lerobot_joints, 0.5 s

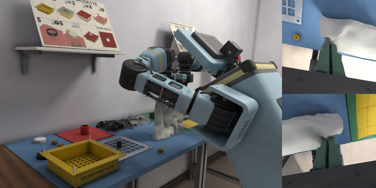R joints 145 31 -82 107 -66 102 -100, 440 -113 218, 0 -1 -100, 0 -100 1, 2. L joints 144 25 -80 103 113 -103 83, 439 72 221, 0 -1 -100, 0 -100 1, 2. Torso joints 302. Base. Camera -237 998 410, 66 -74 -15, -74 -67 4
{"right_j1.pos": 145.4, "right_j2.pos": 31.2, "right_j3.pos": -82.5, "right_j4.pos": 106.8, "right_j5.pos": -66.2, "right_j6.pos": 102.4, "right_j7.pos": -100.5, "right_grip.pos": 2, "left_j1.pos": 143.7, "left_j2.pos": 24.7, "left_j3.pos": -79.9, "left_j4.pos": 103.4, "left_j5.pos": 112.7, "left_j6.pos": -102.7, "left_j7.pos": 83.1, "left_grip.pos": 2, "t1.pos": 302.4, "forward.pos": 0.0, "left.pos": 0.0, "turn_left.pos": 0.0}

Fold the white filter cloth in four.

{"right_j1.pos": 141.9, "right_j2.pos": 30.6, "right_j3.pos": -84.5, "right_j4.pos": 103.7, "right_j5.pos": -71.3, "right_j6.pos": 100.7, "right_j7.pos": -104.3, "right_grip.pos": 0, "left_j1.pos": 140.8, "left_j2.pos": 24.1, "left_j3.pos": -82.7, "left_j4.pos": 99.9, "left_j5.pos": 108.2, "left_j6.pos": -100.7, "left_j7.pos": 78.7, "left_grip.pos": 0, "t1.pos": 302.3, "forward.pos": -0.2, "left.pos": 0.2, "turn_left.pos": 0.0}
